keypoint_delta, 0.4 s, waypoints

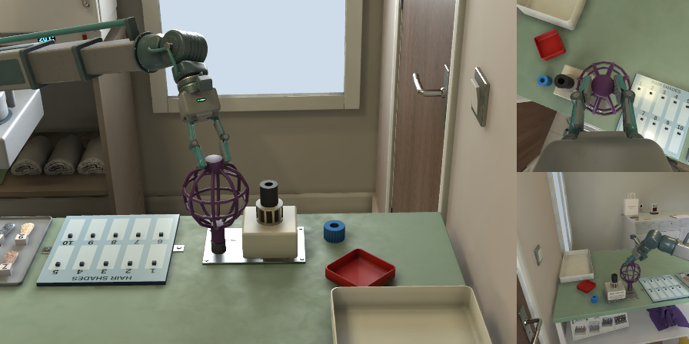R -108 682 1356, 24 76 -61, -93 0 -36, 36. Camera 899, -2 47 88, 100 3 0

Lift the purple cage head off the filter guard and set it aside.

R500501501512500504486500494
